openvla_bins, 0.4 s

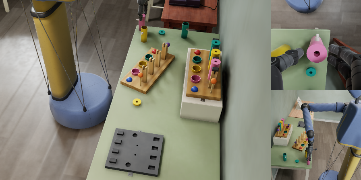R 48 -540 2286, 0 71 71, 23 -69 69, 58, tips 0 -41 176, 15 40 178, -15 40 178. Base. Camera 1353, 1 -71 -70

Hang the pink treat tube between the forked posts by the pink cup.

128 128 128 128 128 128 57 128 138 128 128 118 128 128 118 128 128 128 128
